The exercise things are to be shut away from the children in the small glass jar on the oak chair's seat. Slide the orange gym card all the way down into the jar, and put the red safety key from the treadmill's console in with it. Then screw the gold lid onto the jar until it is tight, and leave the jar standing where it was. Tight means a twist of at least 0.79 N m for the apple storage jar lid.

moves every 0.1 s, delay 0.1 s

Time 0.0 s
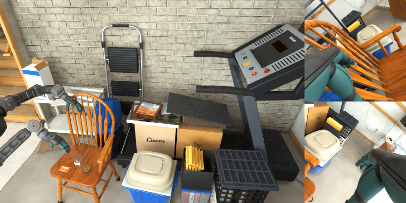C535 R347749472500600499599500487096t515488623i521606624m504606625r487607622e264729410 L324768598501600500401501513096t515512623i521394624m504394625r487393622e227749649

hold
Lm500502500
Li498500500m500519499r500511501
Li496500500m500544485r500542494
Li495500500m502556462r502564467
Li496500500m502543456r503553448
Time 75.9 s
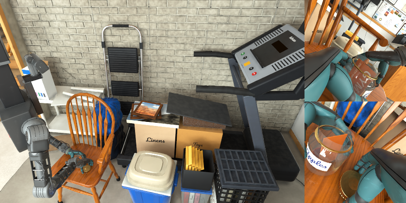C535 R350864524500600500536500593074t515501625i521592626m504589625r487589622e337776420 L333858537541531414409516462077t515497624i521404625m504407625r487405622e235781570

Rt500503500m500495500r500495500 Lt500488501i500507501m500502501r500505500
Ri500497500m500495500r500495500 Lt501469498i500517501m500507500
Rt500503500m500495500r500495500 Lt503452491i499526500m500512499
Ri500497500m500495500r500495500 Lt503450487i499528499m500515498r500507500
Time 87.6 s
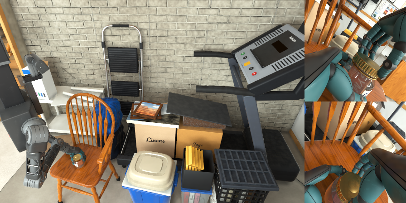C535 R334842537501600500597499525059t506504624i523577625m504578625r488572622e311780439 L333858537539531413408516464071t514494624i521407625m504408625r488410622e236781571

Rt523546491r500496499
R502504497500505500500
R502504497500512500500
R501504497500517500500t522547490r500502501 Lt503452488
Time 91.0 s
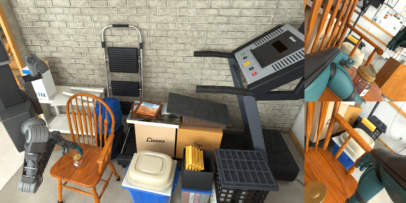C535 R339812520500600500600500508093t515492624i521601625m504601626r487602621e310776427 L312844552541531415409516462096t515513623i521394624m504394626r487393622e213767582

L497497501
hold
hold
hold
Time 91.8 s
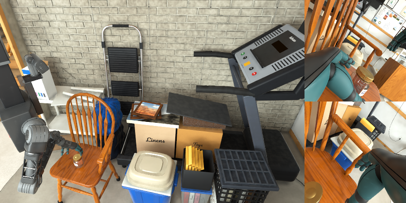C535 R340811520501600500600499508093t515492624i521601625m504601626r487602621e310776427 L311843552541531414409517462096t515513623i521394624m504394626r487393622e212766582

hold
hold
hold
hold
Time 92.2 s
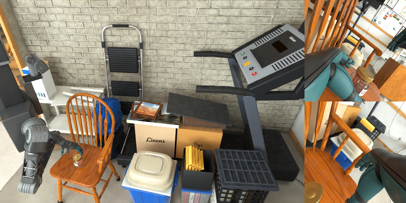C535 R340811520501600500600499508093t515492624i521601625m504601626r487602621e310776427 L311843552541531414409517462096t515513623i521394624m504394626r487393622e212766582

done
